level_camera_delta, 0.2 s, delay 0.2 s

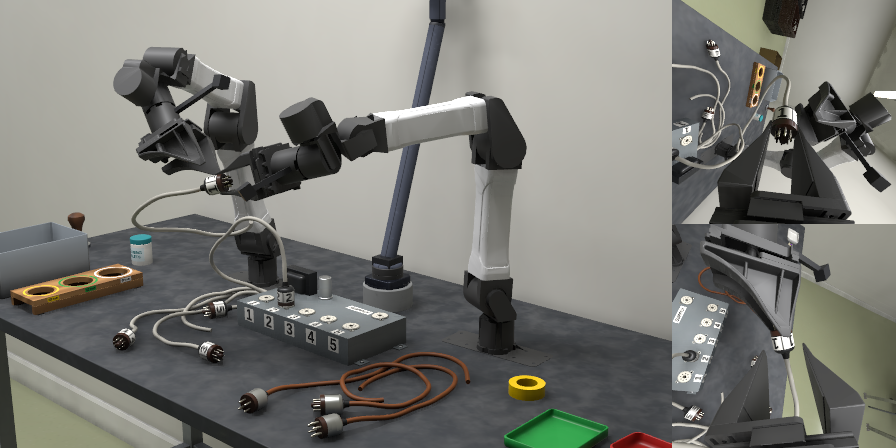R -222 343 1726, 37 68 -64, -39 -51 -77, 47. L -192 369 1695, -80 28 53, -23 -96 15, 31. Camera 692, 0 25 97, 100 2 0

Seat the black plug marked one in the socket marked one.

R504510492501499499497 L500500500500500500490
